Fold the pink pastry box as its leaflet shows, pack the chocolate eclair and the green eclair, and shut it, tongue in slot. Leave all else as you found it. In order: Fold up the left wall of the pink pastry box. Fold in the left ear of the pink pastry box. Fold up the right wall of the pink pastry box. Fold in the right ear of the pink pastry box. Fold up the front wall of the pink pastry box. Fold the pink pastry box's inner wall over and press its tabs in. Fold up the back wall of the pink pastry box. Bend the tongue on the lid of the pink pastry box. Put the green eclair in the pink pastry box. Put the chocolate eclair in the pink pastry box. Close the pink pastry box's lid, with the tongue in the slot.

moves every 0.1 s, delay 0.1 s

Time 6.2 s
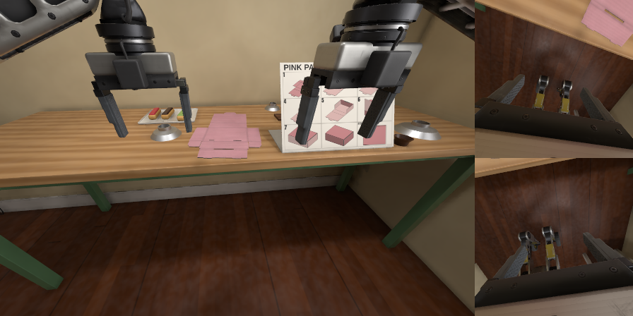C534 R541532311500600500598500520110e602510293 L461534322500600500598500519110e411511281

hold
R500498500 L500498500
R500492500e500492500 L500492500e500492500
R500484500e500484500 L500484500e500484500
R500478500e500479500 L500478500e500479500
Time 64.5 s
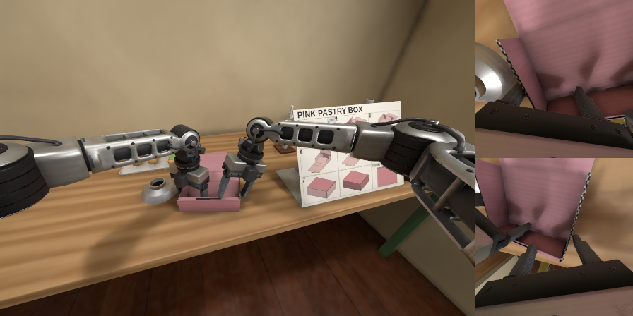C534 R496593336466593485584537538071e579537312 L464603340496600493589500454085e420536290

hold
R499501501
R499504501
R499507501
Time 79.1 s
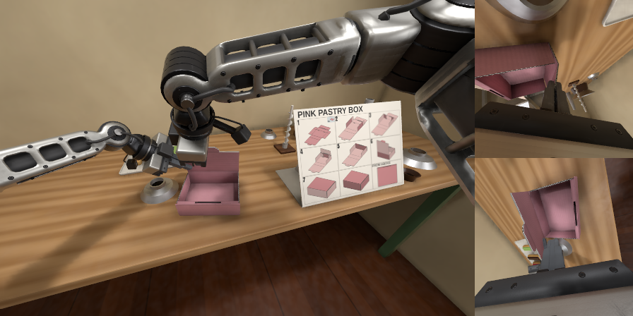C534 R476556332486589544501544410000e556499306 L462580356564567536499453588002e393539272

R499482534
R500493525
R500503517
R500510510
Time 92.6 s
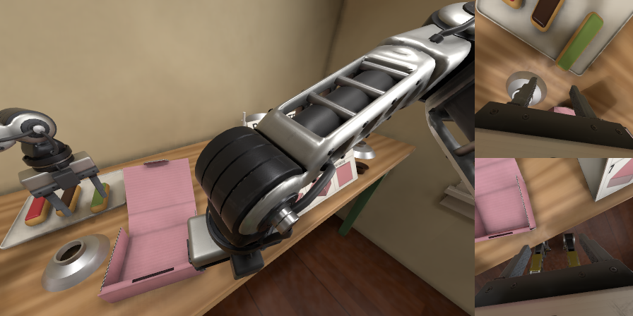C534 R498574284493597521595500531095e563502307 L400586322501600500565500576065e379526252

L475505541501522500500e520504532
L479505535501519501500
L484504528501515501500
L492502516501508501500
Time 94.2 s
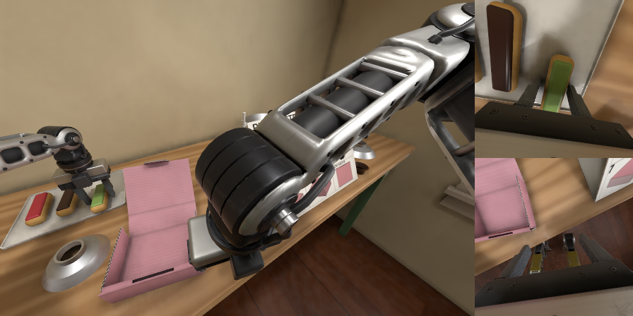C534 R498574284493597521595500531095e563502307 L390602339500600500586500551053e389534268

hold
L501500500500500500496
hold
L500500500500500500496
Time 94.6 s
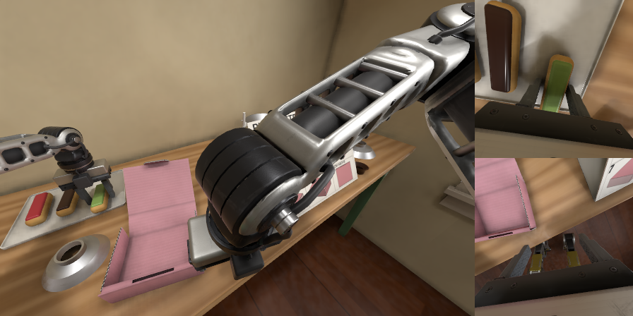C534 R498574284493597521595500531095e563502307 L390602339500600500586500551049e390534268

hold
L500500500500500500496
hold
L500500500500500500496
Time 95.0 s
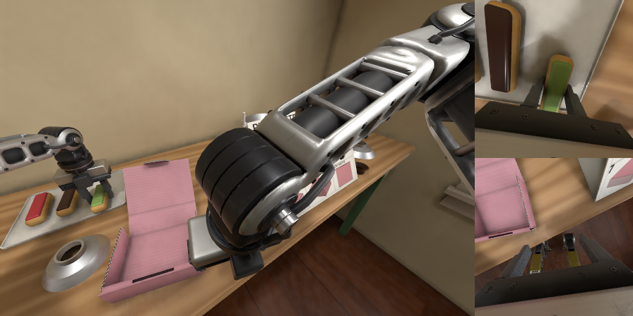C534 R498574284493597521595500531095e563502307 L390602339500600500586500551041e390534268

hold
L500500500500500500496
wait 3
L500491500
L500481500
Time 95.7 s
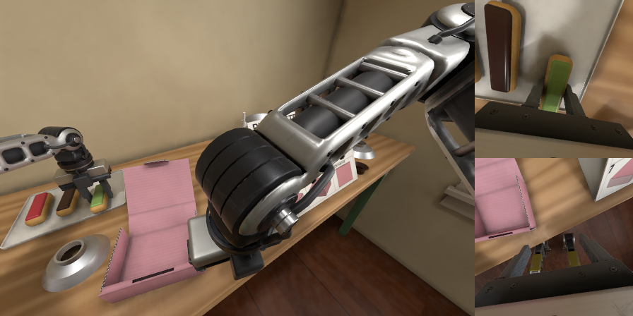C534 R498574284493597521595500531095e563502307 L390602339500600500586500551038e390534268

L500473500
L500470500
L500473500
L500479500
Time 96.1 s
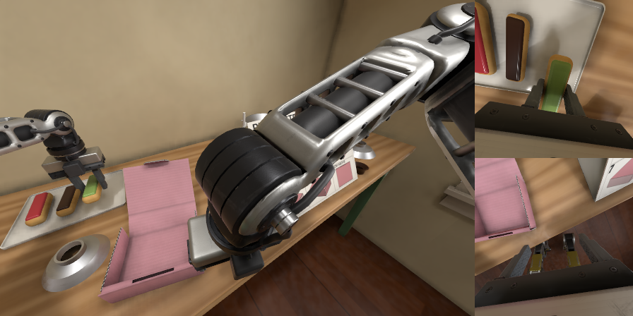C534 R498574284493597521595500531095e563502307 L390590339500600500586500551038e389530267

L499488500
hold
hold
hold
L510499486500492500500
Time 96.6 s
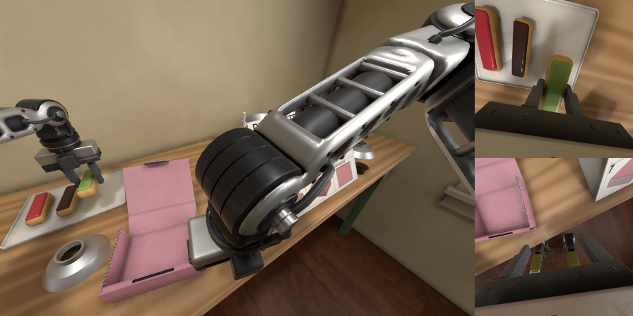C534 R498574284493597521595500531095e563502307 L390586339500600500586500551038e389528267

L519498471500484500500
L523497462500480500500e480492469
L526497459500478499500
L527497458499477499500
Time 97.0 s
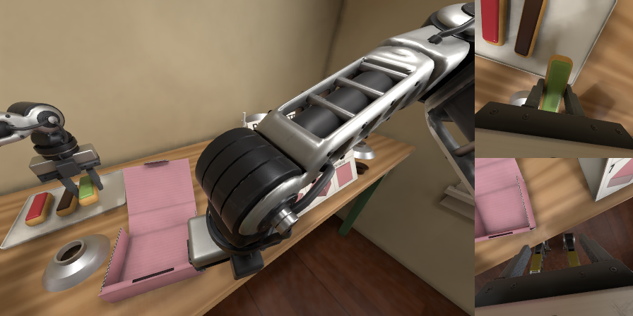C534 R498574284493597521595500531095e563502307 L397585329499600501574500567038e383525258

L527496458499477499500
L528497459499477500500
L531498462499476500500
L538499473500475499500
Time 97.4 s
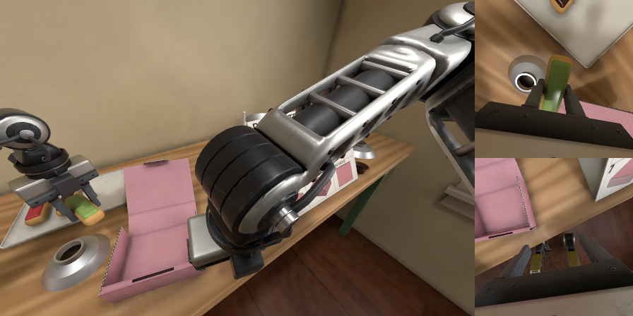C534 R498574284493597521595500531095e563502307 L407583313500600501550500586038e377525246

L544501486500474499500e506492512
L548502497499475500500
L549503505499477500500
L548504508500478499500
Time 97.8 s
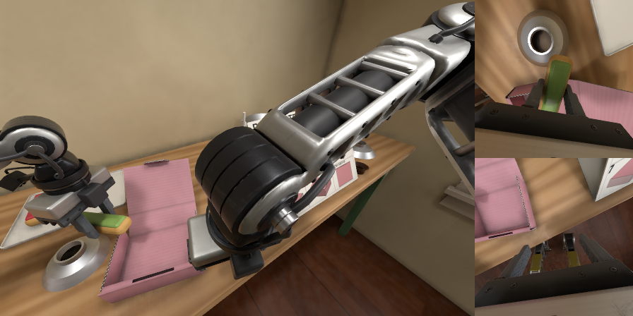C534 R498574284493597521595500531095e563502307 L427584304500600500510500600038e379522251

L546504508501478499500
L540503507500481500500
L531502506500485500500
L518501503501492499500e511495511
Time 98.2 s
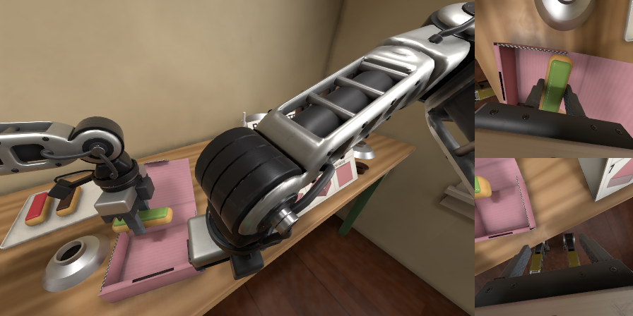C534 R498574284493597521595500531095e563502307 L447585307499600500478500598038e389520266

hold
L500499500500499500500
L499500500
hold
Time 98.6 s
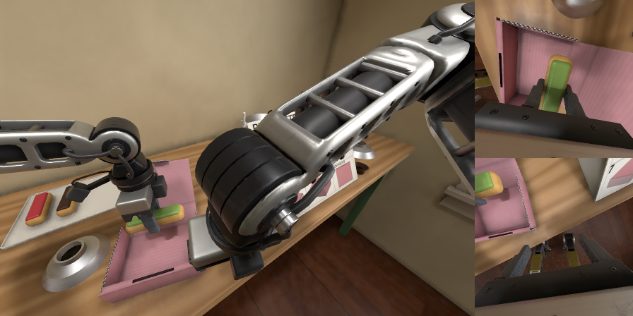C534 R498574284493597521595500531095e563502307 L452586308500600500471500596038e392519269

L500502500
L500513500
L500524500
L499528500
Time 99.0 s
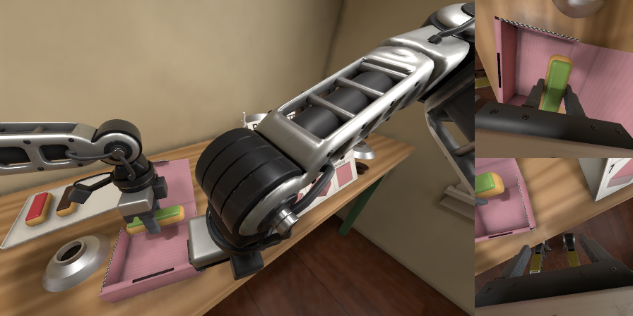C534 R498574284493597521595500531095e563502307 L452588308500600500470500595038e392520269

L500527500
L500523500
L500517500
L500509500
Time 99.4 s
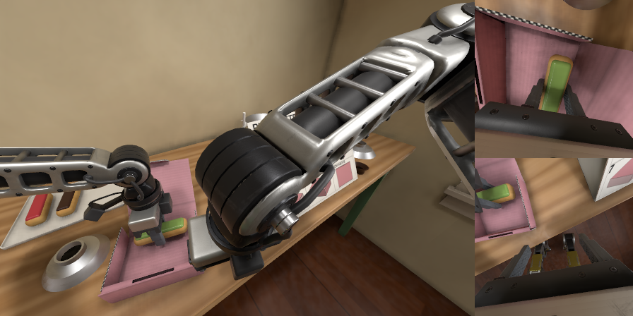C534 R498574284493597521595500531095e563502307 L452600308500600500470500595038e393526271

hold
hold
L500499500500501500514
L500499500500501500510
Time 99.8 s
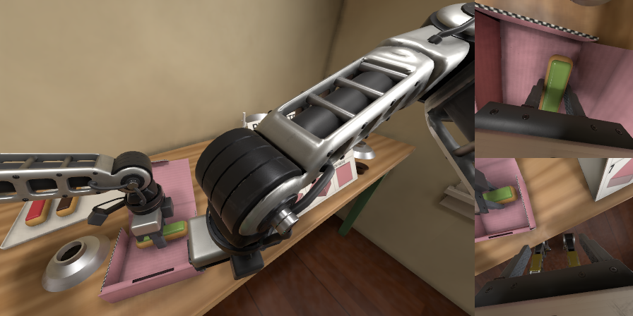C534 R498574284493597521595500531095e563502307 L452602308500600500470500595038e393527271

L500497500
L500492500
L500478500
L498464500500499499500
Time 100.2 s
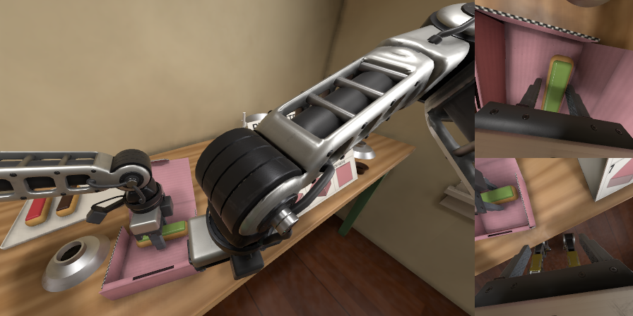C534 R498574284493597521595500531095e563502307 L452600308500600500471500596048e393526271

L489458498500494500500e491479485
L477461496500487500505e486481478
L464476493500480500500
L452493491500475500500
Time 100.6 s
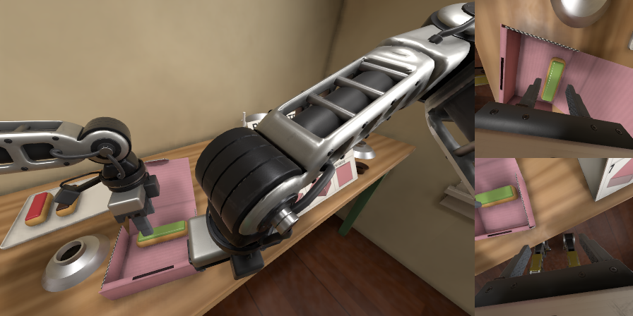C534 R498574284493597521595500531095e563502307 L447584307500600500461500592053e389519265

L447502491499472500500
L447503492499471500504
L448503499500471500500
L448504507500470501500e491505478
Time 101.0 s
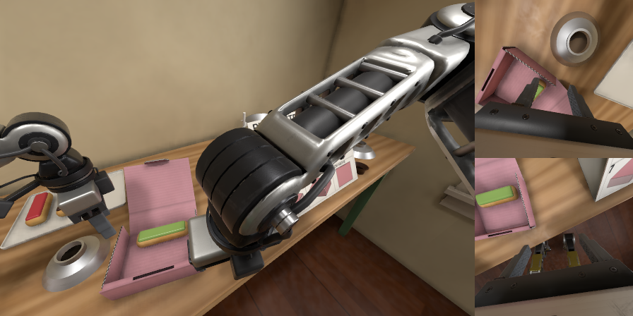C534 R498574284493597521595500531095e563502307 L425582303501600500427500569057e378522248

L451505518499470501500e497501492
L455504527500471500505
L457505531500472501500
L458505532500472501500
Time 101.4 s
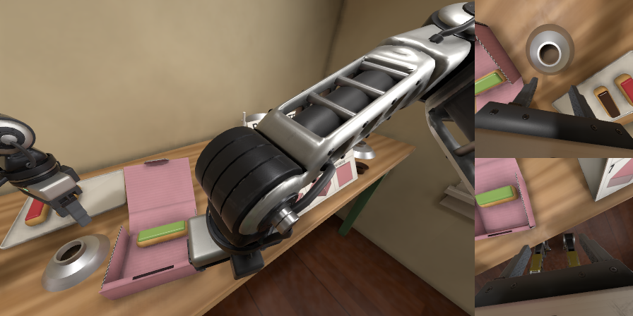C534 R498574284493597521595500531095e563502307 L403584310501600500404501529062e376523243

L458505533500472501500
L458505534500472501503
L459505533501473501500
L462505531501474500500
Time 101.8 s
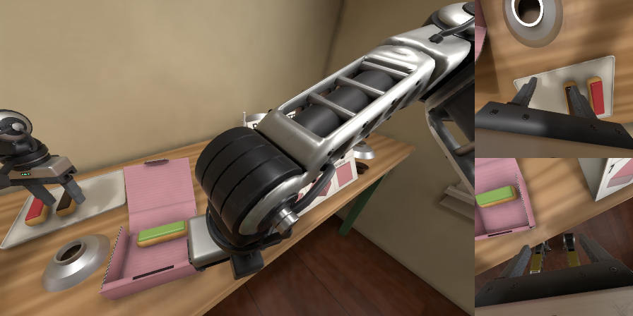C534 R498574284493597521595500531095e563502307 L383586324500600499401500486065e380525253

L467504528501478500500
L475503523500483501500
L486502513500490501500
hold
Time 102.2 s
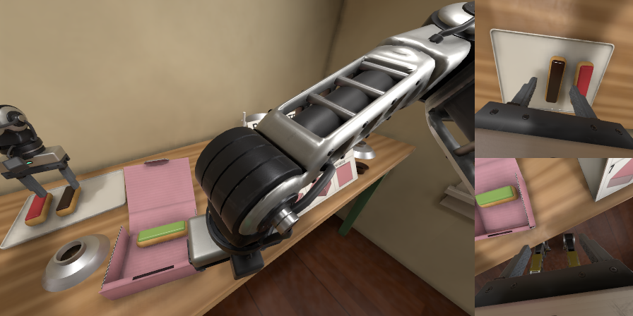C534 R498574284493597521595500531095e563502307 L368588335501600499412500453065e389528267

hold
hold
hold
hold
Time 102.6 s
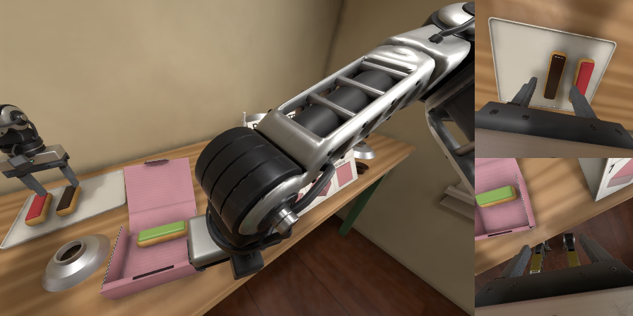C534 R498574284493597521595500531095e563502307 L367588336500600500413500451065e390529268

L499515502500499500496
L498530504500497500500
L499533503
L500526501501499500496
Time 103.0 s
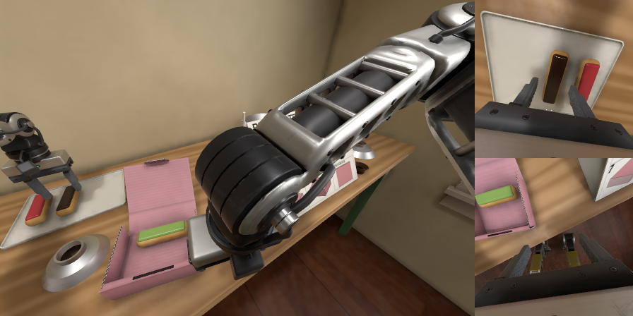C534 R498574284493597521595500531095e563502307 L367595337500600500414500449061e391532270

L500514500
L500504500500500500496
hold
hold
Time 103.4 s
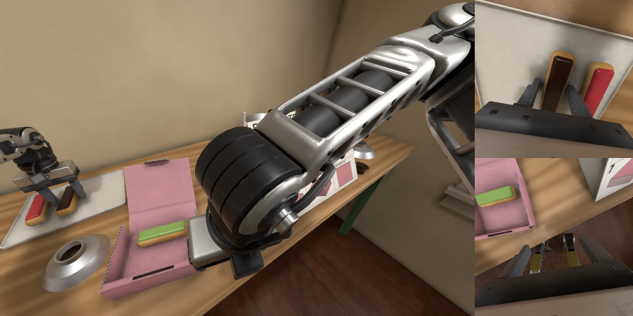C534 R498574284493597521595500531095e563502307 L367602337500600500414500448053e392536271

L500500500500500500496
hold
L500500500500500500496
hold
